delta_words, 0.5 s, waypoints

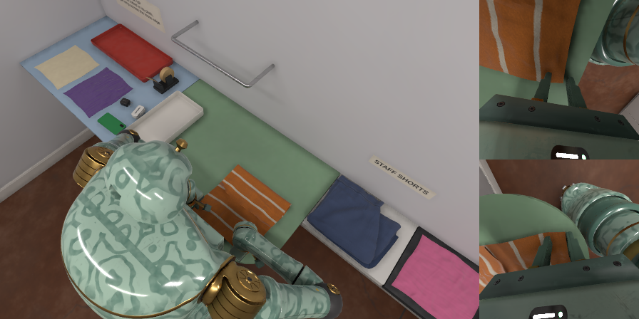R 11 1115 250, -1 100 -1, -66 -1 -75, 30. L -197 1115 415, 0 100 1, -65 1 -76, 30. Base. Camera 1129, 0 86 51, 100 1 0

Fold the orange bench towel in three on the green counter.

R down 4 tipaway 0 L down 4 tipaway 0 B500500500
